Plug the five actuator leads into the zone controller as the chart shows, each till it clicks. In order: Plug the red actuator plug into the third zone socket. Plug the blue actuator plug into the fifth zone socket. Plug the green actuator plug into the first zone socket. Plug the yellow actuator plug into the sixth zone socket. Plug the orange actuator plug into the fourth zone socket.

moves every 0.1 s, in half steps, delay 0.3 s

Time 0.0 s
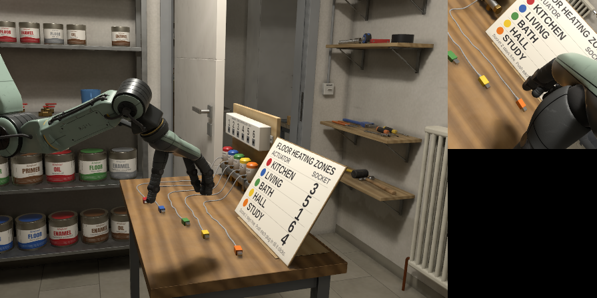C512 R471580501500600500578500562115t519487648i527625649m505626650r484626645e374549508

hold
Rm500498500
Ri497500500m500477498r500488501
Ri495500500m501448482r500451492
Ri493500499m502436455r502430465
Rm502455450r503442438
Rm502481466r503474446
Rm501496487
Rm500499493r500500492
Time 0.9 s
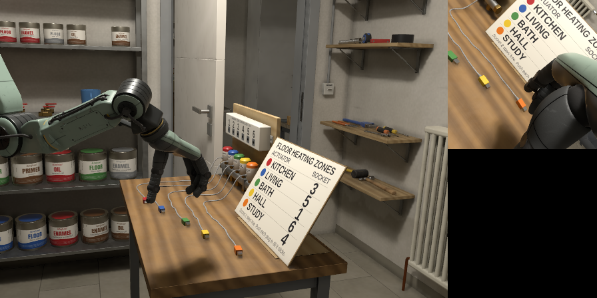C512 R471580501500600500578500562091t519487648i522623649m506571629r483574635e374549508

Rm500500494
B504500503
B515500510
B529500520
R506504507 B540501529
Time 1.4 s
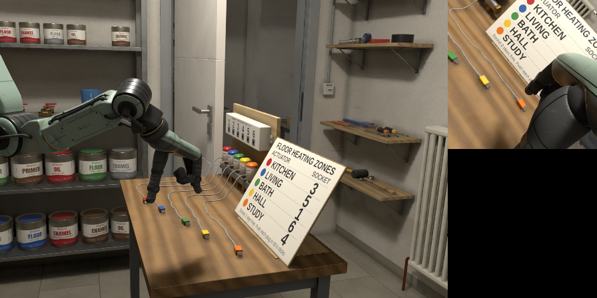C512 R471580501500600500578500562081t520487647i520621650m508553591r486548580e374549508

B547502534
R504502506 B550502535
B547501531
B540501527
B529501521
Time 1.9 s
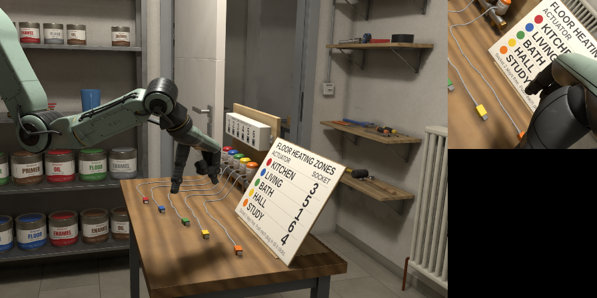C512 R485580525500600500573500569081t520487647i520621650m508553590r486548580e387549524

B516500511
R496498495
R495496492
hold
hold
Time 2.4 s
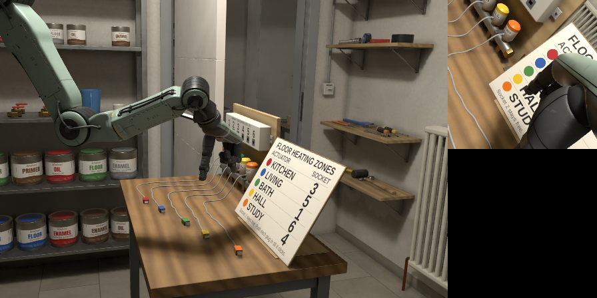C512 R497581554500600499566501575081t520487647i520621650m508553590r486548580e400549543

hold
R485502517497502498500t500502500i500499500
R464502532493506496500t500505501i500495500
R446504547491510492500t500508501i500493500
R436506559487512490500t500510501i500494499
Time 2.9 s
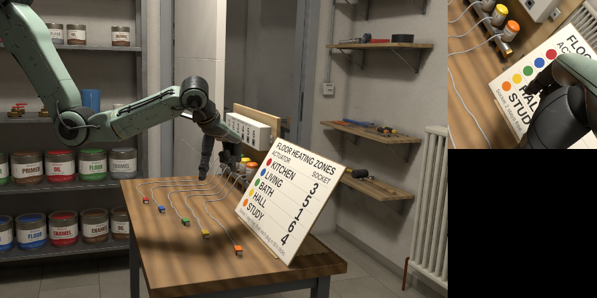C512 R497580553500600500567500575081t520487647i520621650m508553590r486548580e400549542

R428510568483516490500t500511500
R426512572480518487500t500510500i500495499
R429514567481518486500t500510500i500493500
R435512561482516487500t500510500i500491500
R440514557482516487500t500511500i500490500
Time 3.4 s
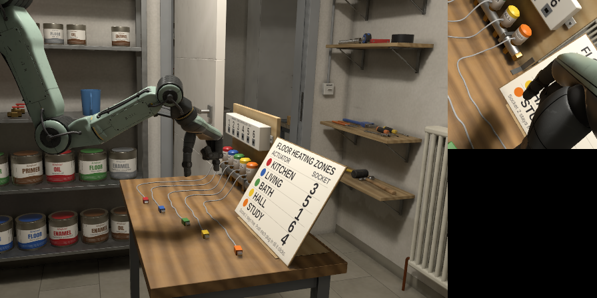C512 R483582566507599489574503567063t520500649i520609650m508553590r486548580e381557551

R444516553484516488500t500510500i500490500
R447516552484514488500t500510500i500489500
R448516550483514490500t500509500i500494500
R449520549485514491500t500508500i500495500
R449522549486514489500t500503500i500496500
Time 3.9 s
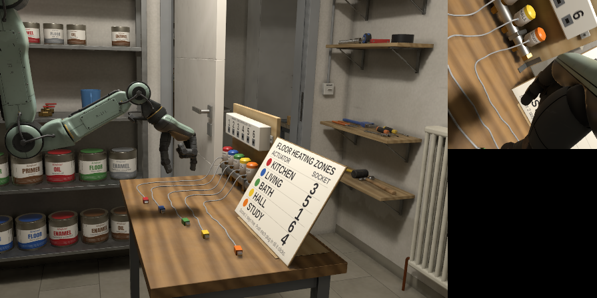C512 R465585582516594470585503553040t520516649i520596650m508553590r486548580e358561553

R448524550486514489500t500498500i500499500
R448526550485514491500t500504499i500493499m500500499r500500499
R448532550485514491500t500502500i500499500m500500501
R446542554483514490500t500506499i500493499m500500499r500500499
R447550552485514491500t500499500i500502500m500500501
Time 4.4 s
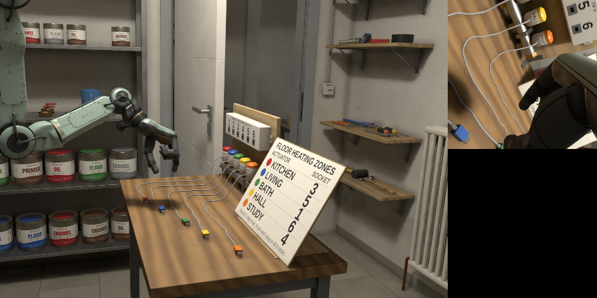C512 R451590595521586453591500541027t520524649i520587650m508552590r486548580e351561550

R454554545488512493500i499502500
R466554533491510495500r500500501
R476552520t500499500
R485546512499502502500
R493538507
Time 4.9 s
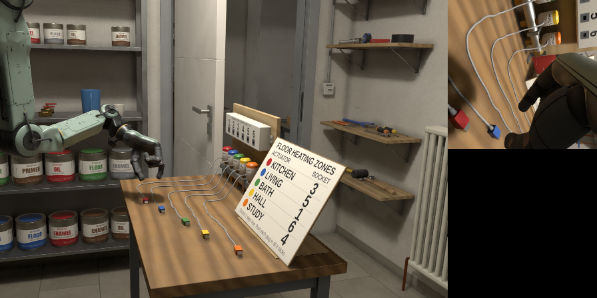C512 R437601608522576439596495529023t520527648i520585650m508552590r487548579e355561556

R498526503
hold
R500502500
hold
hold
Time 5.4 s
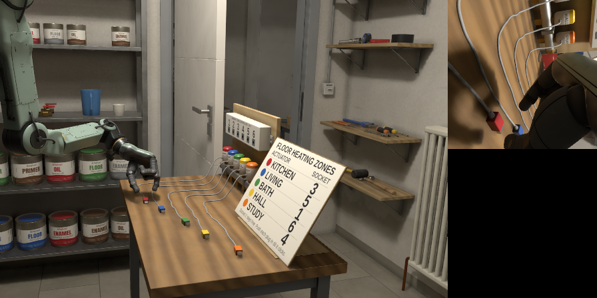C512 R433613611521574436596495526025t520526648i520586650m508552590r486548580e356560559

R498514499501498498500t500502500i500497500
R497528498t500504500i501495500
R498532496500498500500i501495500
R499526497t500504500i501495500
R500522500i500495500
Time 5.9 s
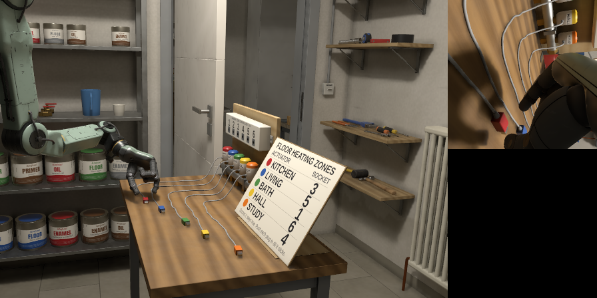C512 R433615611522574437596495527023t520527648i520585650m508552590r486548580e356560559

R502514501t500503500i500495500
R500508500t500503500i500495500
Rt500503500i500495500
Rt501504500i500495500
Rt501504500i500495500
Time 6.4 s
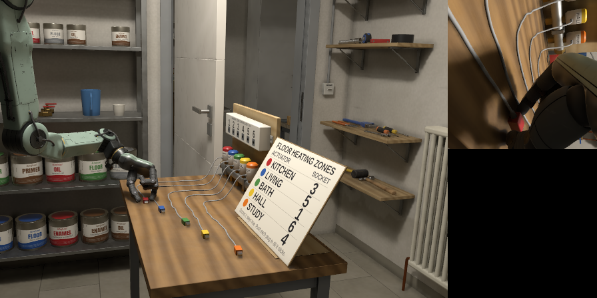C512 R433621611522574437596495527014t519531648i521577650m508552590r486548580e356560559

Rt502504500i501494500
Rt502504500i501494500
Rt501501500i501493499
Rt501506499i501492498m500500499r500500499
R500498500t502513497i502487495m500499496r500500496
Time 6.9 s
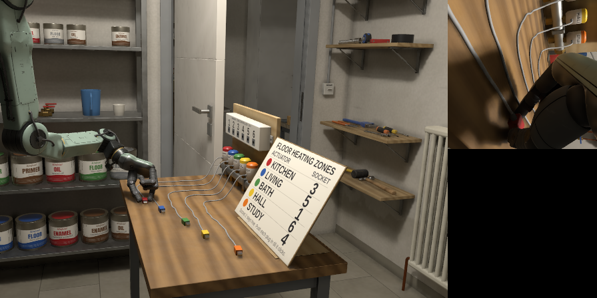C512 R433621611522574437596495527007t518535648i521571651m508552590r486548580e356560559

R500484500t503519494i504482492
R503466502500498500500t502516495i502486494m500500496r500500496
R507444507500492500500t502510497i501492497m500500496r500500497
R511428513500486500500t502507499i500493498m500500496r500500497
R518422520500476500500m500500496r500500497
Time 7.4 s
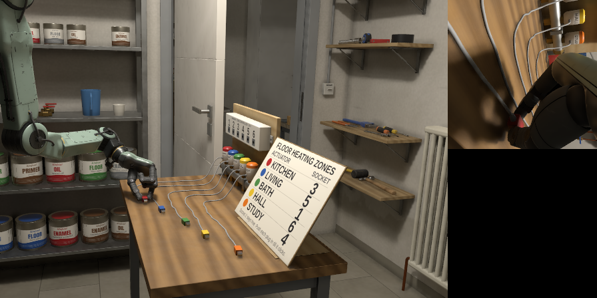C512 R433619611522574437596495528004t519537648i523568650m508552586r487548576e356560559

R523424524498468499500t502509498i502490497m500500496r500501497
R527430526499464497500t502511497i502489496m500500496r500501497
R527440528501464498500t502513496i502487495m500500496r500501497
R528448527500464500500t502515496i502486495m500501497r500501497
R530452528500462500500t502517495i502484494r500501498
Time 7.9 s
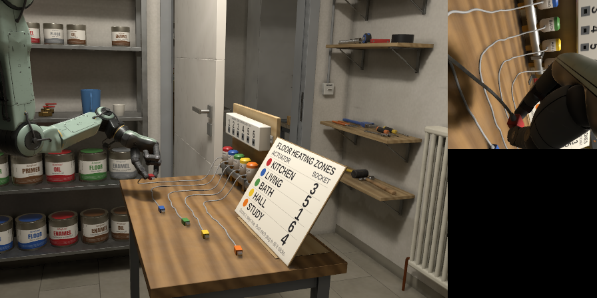C512 R438599616535574443588495547005t519536649i522568650m508552580r486549571e355561555

R530454528501462498500i503483494m500502499r500502498
R530456528501464498500m500501499
R533460527501464498500t503517495
R534462528501462498500
R534466528500462500500
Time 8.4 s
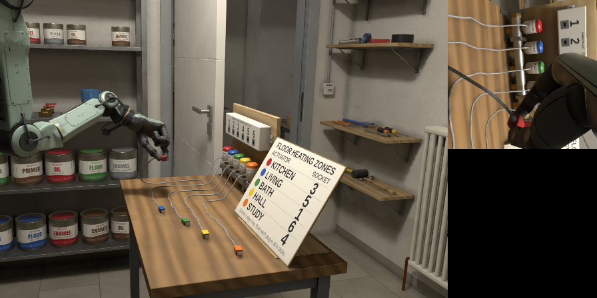C512 R447585625553574459566495575005t518537648i522568650m508554576r486551568e354561553

R534468528500464500500
R537468527500464500500
R539468528502464501500
R541470529502464501500
R545472530500462500500
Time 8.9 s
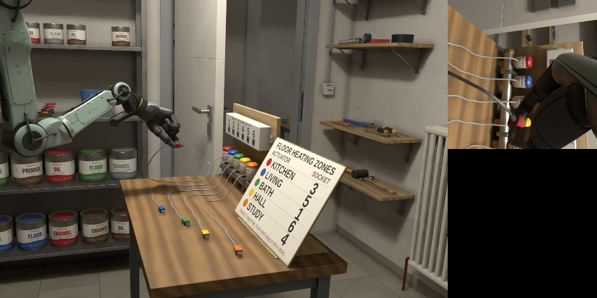C512 R457575634564574479536495593005t518537648i522568650m508554576r486552567e357561556

R548472532501462498500
R550472533502464501500
R556474534500464500500
R561476535500464500500
R564482534502466501500
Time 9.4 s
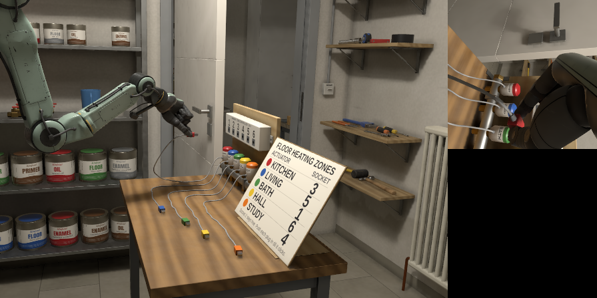C512 R469567643567574503502494600005t518537648i522568650m508554576r486552567e369559564

R565486532502472501500
R559492529500482500500
R551496524500492500500
R540500520
R529502513
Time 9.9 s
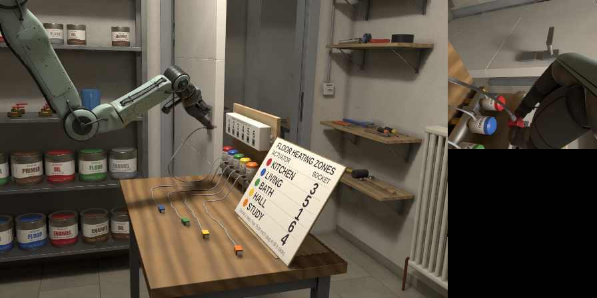C512 R486562653563574523472494596005t518537648i522568650m508554576r486552567e391551573

R516502505
Rt503515496i502486495
Rt503509498i501492497
Rt503507498i501494498
Rt502508498
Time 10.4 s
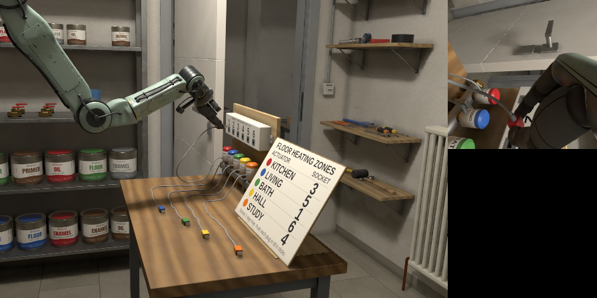C512 R495562657563574524470494595005t518537648i522568650m508554576r486552567e400546577

Ri501493498
Rt501508498
hold
hold
hold
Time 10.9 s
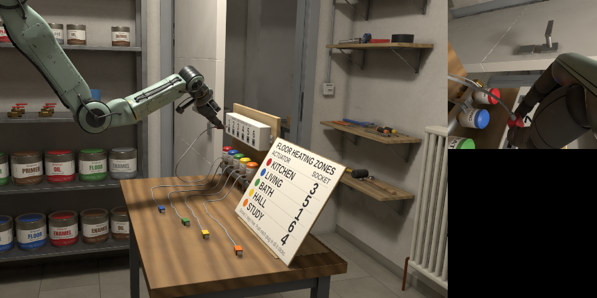C512 R495562657563574524470494595006t520536648i522569650m508554576r486552567e400546577

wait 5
R502502501
R510510504
R519518507499498502500
R523522509
R522522506499498502500
